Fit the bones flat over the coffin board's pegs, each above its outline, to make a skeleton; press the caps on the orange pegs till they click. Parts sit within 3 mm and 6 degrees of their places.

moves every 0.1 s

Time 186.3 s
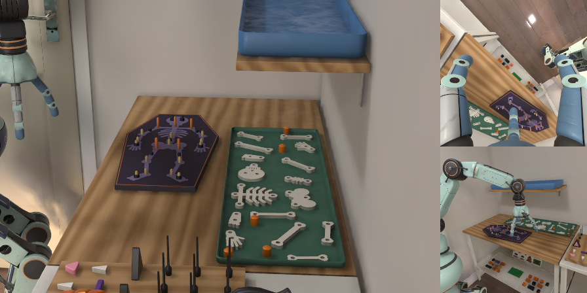C523 R394625591500600500474500597142t500418647i571541647m429541647e360534666

hold
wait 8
R500500502t500501500i499500500m501500500
R502499510t500512500i490494500m510494500
R505498520
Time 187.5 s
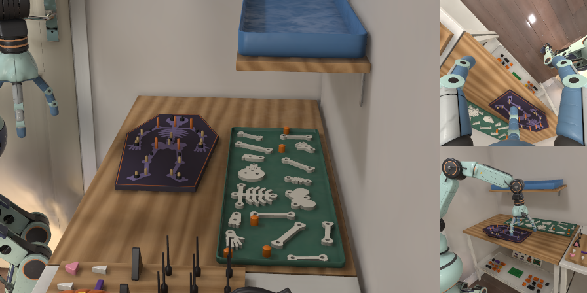C523 R394624594500600499474501597133t500425647i565537647m435537647e360533668

R508497531t500510499i491495499m509495499
R510496540500499500500t500507499i491495499m509495499
R511495546t500506500i490495500m510495500
R512494550t500506500i490494500m510494500
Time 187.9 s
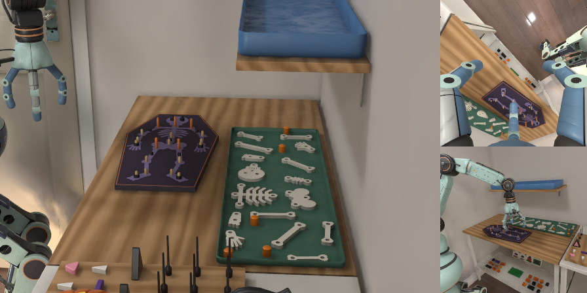C523 R399623612500600499473501596109t500435647i553531647m447531647e359527680

R512494551t500506500i489494500m511494500
R512495551501499500500t500507500i490494500m510494500
R512495550t500508500i490494500m510494500
R513495551t500508500i490494496m510494496
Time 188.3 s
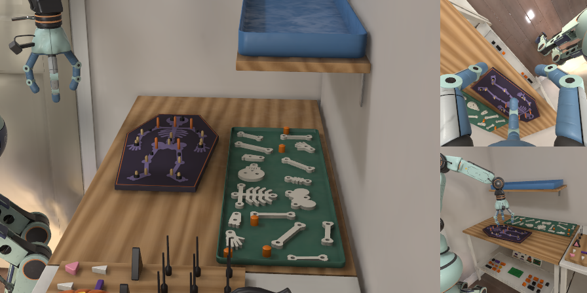C523 R404620635500600499473501596085t500444646i541524646m459524646e355521695

R513495552t500509500i490494492m510494492
R512495551501499500500t500509500i488493487m512493487
R512494550t500511497i490494490m510494490
R512494551t500512492i490494494m510494494
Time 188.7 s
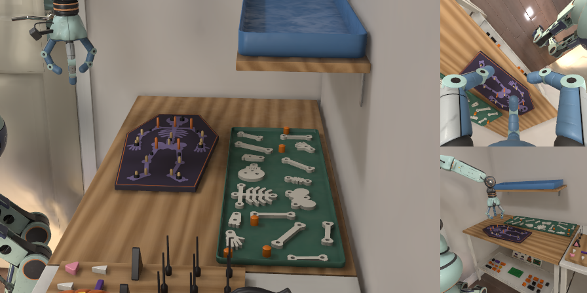C523 R409618658500600499472501596054t500457645i527516634m473516634e349518706

R512495551501499500500t500512489i491495498m509495498
R513495551t500512489i495497499m505497499
R513495550t500510493i496498499m504498499
R513495551t500508497i498499500m502499500
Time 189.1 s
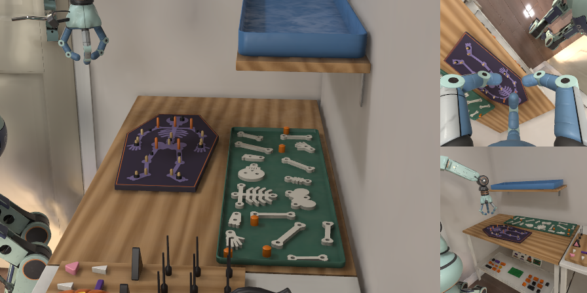C523 R414616680500600499471501596034t500471633i520512633m480512633e343516713

R513494552501499500500t500506499
R513494552t500505500
R513495551t500494502i498499499m502499499
R513495551t500502500i500499500m500499500
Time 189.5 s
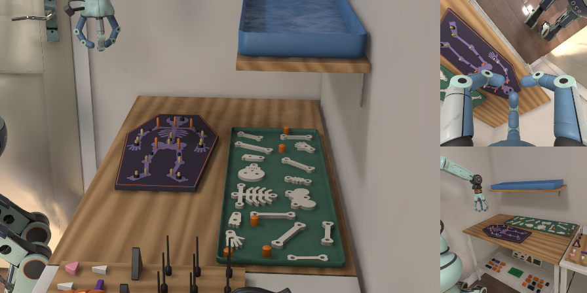C523 R419614703500600499470501595031t500473634i519511632m481511632e341515714

R513495552501499500500i501500500m499500500
R513495551i501500500m499500500
R512496547
R512496543
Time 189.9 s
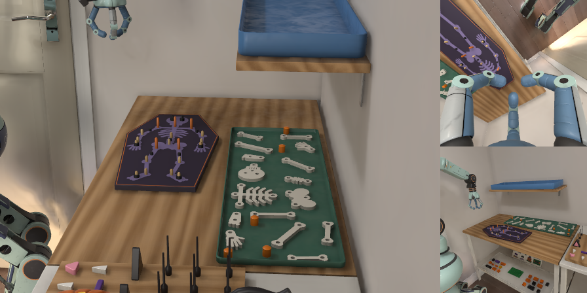C523 R424611725500600499469501595028t500478632i519511632m481511632e344516715

R510497534
R507498525
R503499513
R501499504
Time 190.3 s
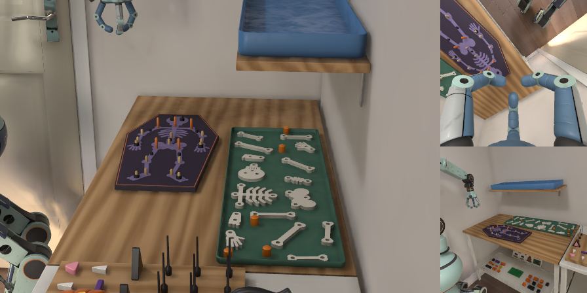C523 R427611734500600500469500595028t500478632i519511632m481511632e347517717

hold
hold
hold
B501498499
B503494497
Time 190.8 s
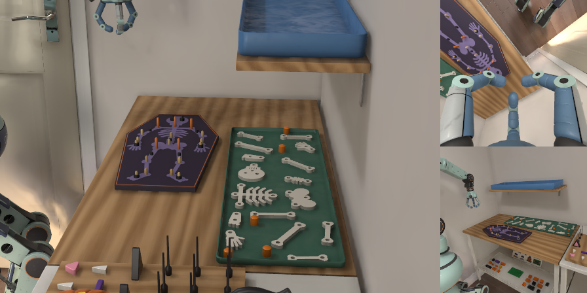C523 R427610733500600500470500595028t500478632i519511632m481511632e348517716

B505490494
B508486492
B510482490
B511479488
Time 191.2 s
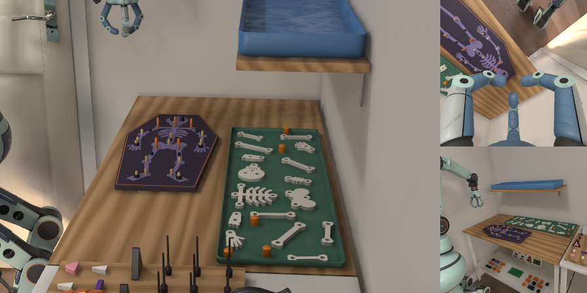C523 R433611725500600500472500596028t500478632i519511632m481511632e352517711

B513476486
B515472485
B516469483
B517467482
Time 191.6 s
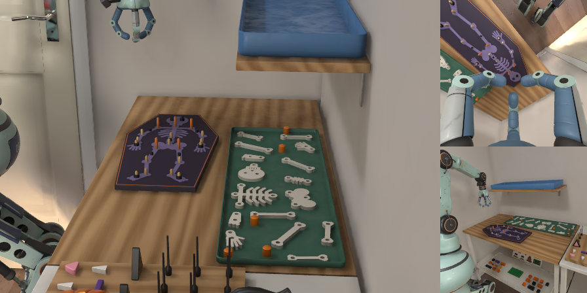C523 R443611709500600500477500597028t500478632i519511632m481511632e361517700

R500500499 B518466481
B519464480
B519463479
B519462478
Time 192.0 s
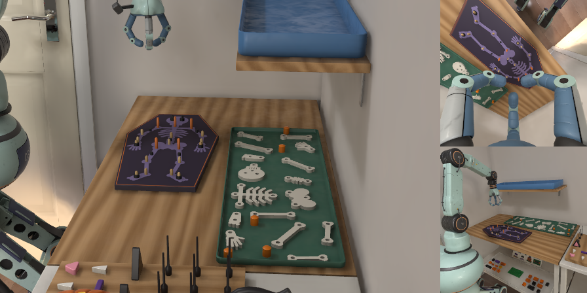C523 R454611689500600500483500599028t500478632i519511632m481511632e372517685

B519462478
B519462479
B520462479
B519464480
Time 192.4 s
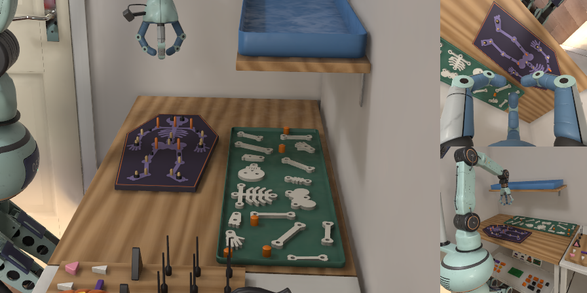C523 R465611666500600500490500599028t500478632i519511632m481511632e382517668

B518466481
B517468482
B516470483
B514473485
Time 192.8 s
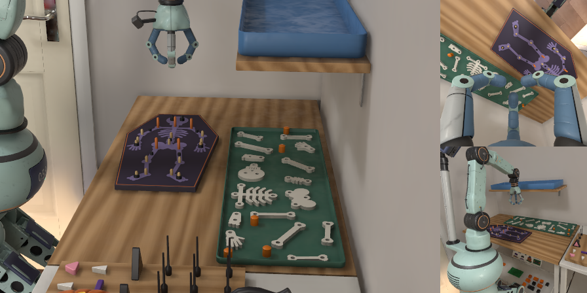C523 R473611647500600500495500600028t500478632i519511632m481511632e391517653

B512476487
B511479488
B509483490
B507487493
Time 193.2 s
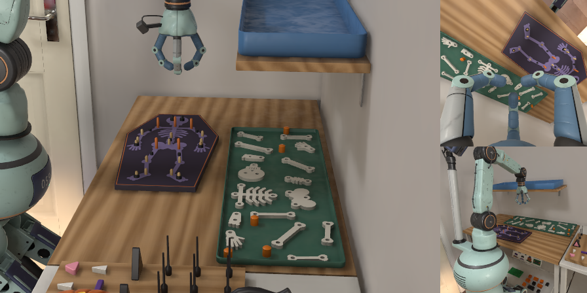C523 R477611635500600500498500600028t500478632i519511632m481511632e396517643

B505491495
B503495497
hold
hold
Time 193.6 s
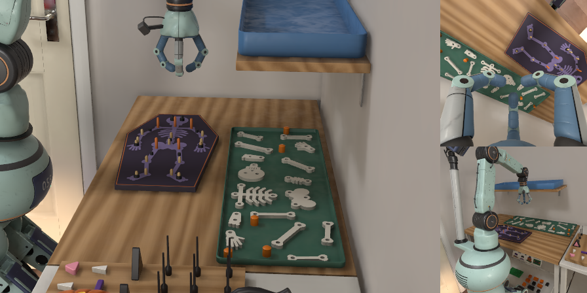C523 R478611633500600500499500600028t500478632i519511632m481511632e397517640

hold
R500502500
R500507500e500507500
R500513500e500514500
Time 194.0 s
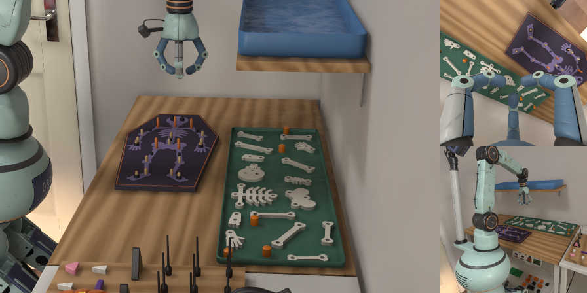C523 R478613633500600500499500600028t500478632i519511632m481511632e397518640

R499518500e500519500
R500522500e501520500
R501527500e503521500
R501526500e503520500
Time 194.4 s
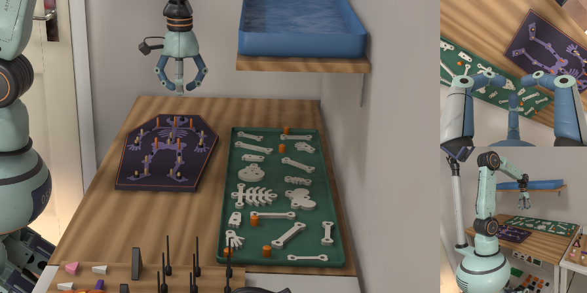C523 R478624633500600500499500600028t500478632i519511632m481511632e398527640

R500521500e501520500
R500518500500500500500e500520500
R500519500e501520500
R501521500e501520500
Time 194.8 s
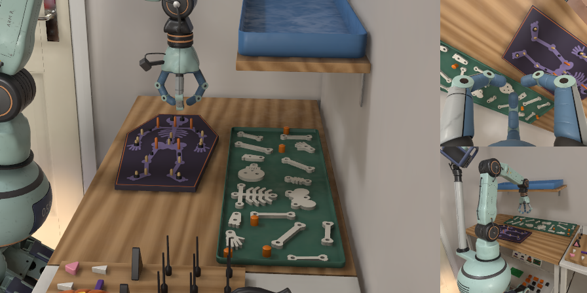C523 R478631633500600500499500600028t500478632i519511632m481511632e398536640

R501520500e501520500
R500521500e501521500
R500520500e500521500
R500520500e500522500
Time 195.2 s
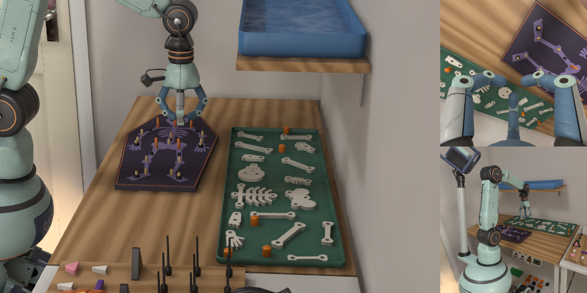C523 R478642633500600500499500600028t500478632i519511632m481511632e398545640

R500520500e500521500
R500519500e500521500
R500519500e499521500
R500520500e499521500
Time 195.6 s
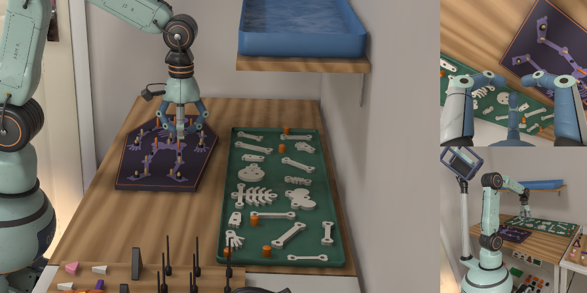C523 R478651633500600500499500600028t500478632i519511632m481511632e398554640

R500519500e499521500
R499515500e497519501
R498511500e497515501
hold
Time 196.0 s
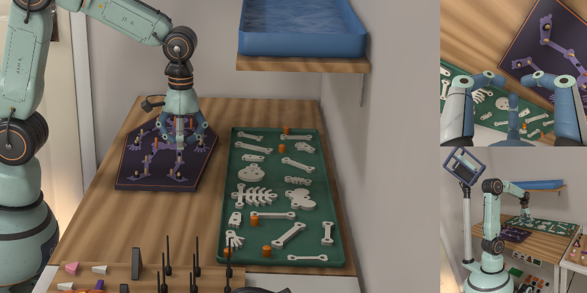C523 R478657633500600500499500600028t500478632i519511632m481511632e397562641

hold
hold
hold
hold
R506504495
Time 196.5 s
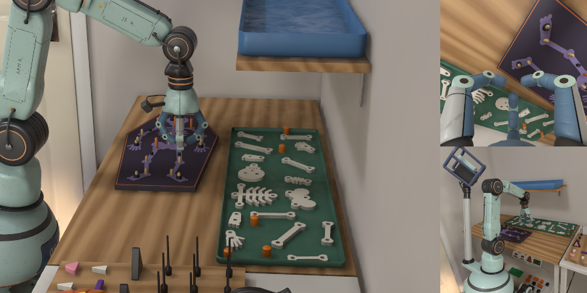C523 R478656633500600500499500600028t500478632i519511632m481511632e397563641

R514507489
R523513483
R528520479
R530527477
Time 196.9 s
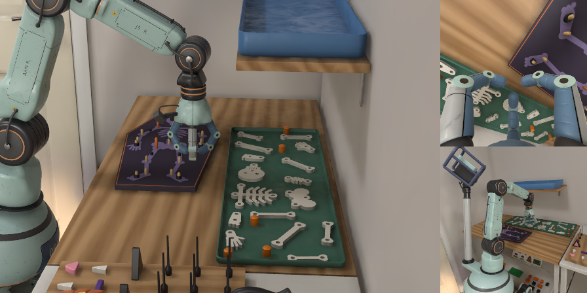C523 R487662626499600500499500600028t500478632i519511632m481511632e408566639

R530530477
R533524475
R537515473
R539507471
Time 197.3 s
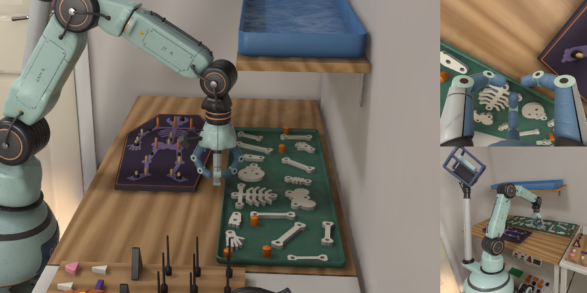C523 R502672615499600500499500600028t500478632i519511632m481511632e425574634

R539502470
R540502469
R539504470
R538508472500500499500
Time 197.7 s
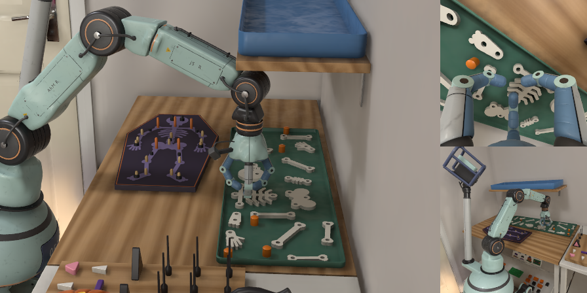C523 R519673602499600500499500600028t500478632i519511632m481511632e440586627

R534511474
R525510481
R517507487
R508503493
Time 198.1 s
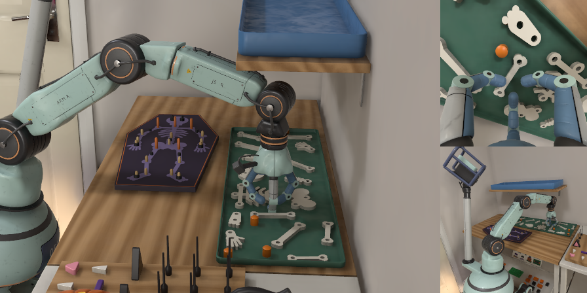C523 R531677593499600501499499600028t500478632i519511632m481511632e451600621

hold
R500500500
hold
R500501501
